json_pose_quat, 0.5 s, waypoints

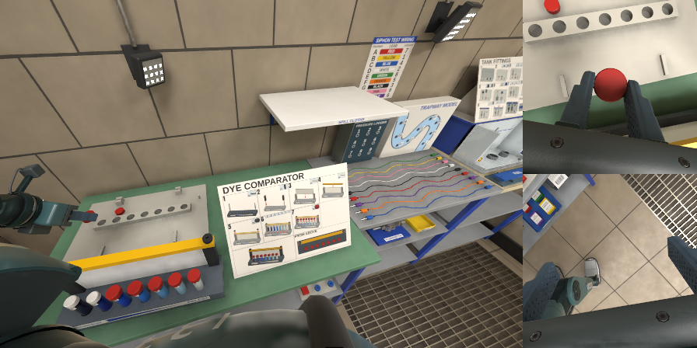R 201 -369 864, 33 1 -94, -2 -100 -1, 110. L 295 559 1024, 53 6 -84, 11 -99 0, 31. Base. Head 15 40. Camera 111 22 1438, 74 20 -64, 26 -97 0
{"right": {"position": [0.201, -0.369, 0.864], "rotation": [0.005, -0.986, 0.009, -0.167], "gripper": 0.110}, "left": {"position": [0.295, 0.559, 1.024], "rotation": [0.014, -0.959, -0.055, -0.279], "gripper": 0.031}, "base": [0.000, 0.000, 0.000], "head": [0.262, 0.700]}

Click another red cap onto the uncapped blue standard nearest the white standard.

{"right": {"position": [0.201, -0.368, 0.864]}, "left": {"position": [0.193, 0.483, 1.010], "rotation": [-0.043, -0.952, 0.118, -0.279], "gripper": 0.000}}
